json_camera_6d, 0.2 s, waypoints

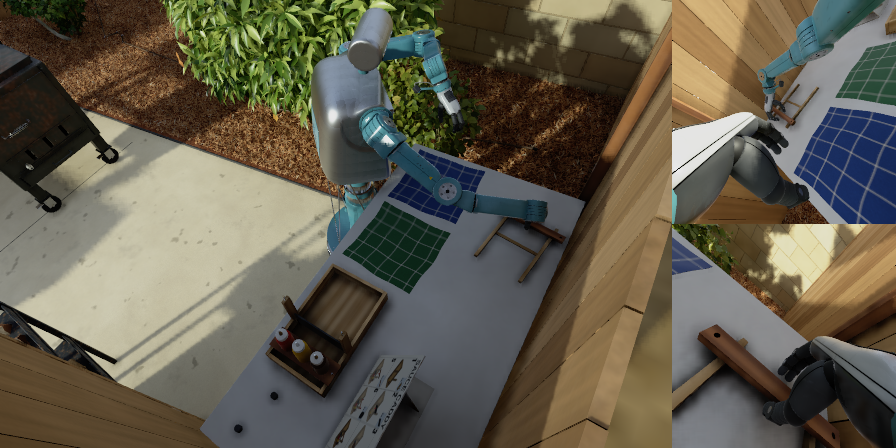R 724 -8 1485, 14 56 81, 67 -66 34, 44, tips 15 17 124, 21 76 125, 4 76 125. L 430 -380 1532, 16 57 81, -56 -62 55, 61, tips 15 -9 124, 21 -84 126, 4 -84 126. Base. Camera 1330, -15 -57 -81
{"right": {"position": [0.724, -0.008, 1.485], "rotation": [-0.730, -0.496, 0.470, 0.669, -0.661, 0.340], "gripper": 0.044, "thumb": [0.015, 0.017, 0.124], "index": [0.021, 0.076, 0.125], "middle": [0.004, 0.076, 0.125]}, "left": {"position": [0.430, -0.380, 1.532], "rotation": [-0.815, 0.536, -0.218, -0.557, -0.625, 0.548], "gripper": 0.061, "thumb": [0.015, -0.009, 0.124], "index": [0.021, -0.084, 0.126], "middle": [0.004, -0.084, 0.126]}, "base": [0.000, 0.000, 0.000]}

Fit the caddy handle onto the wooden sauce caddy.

{"right": {"position": [0.724, -0.008, 1.485], "rotation": [-0.730, -0.494, 0.472, 0.669, -0.661, 0.342], "gripper": 0.043, "thumb": [0.015, 0.019, 0.124], "index": [0.021, 0.075, 0.125], "middle": [0.004, 0.076, 0.125]}, "left": {"position": [0.430, -0.380, 1.532], "rotation": [-0.816, 0.534, -0.221, -0.558, -0.628, 0.543], "gripper": 0.061, "thumb": [0.015, -0.009, 0.124], "index": [0.021, -0.084, 0.126], "middle": [0.004, -0.084, 0.126]}, "base": [0.000, 0.000, 0.000]}
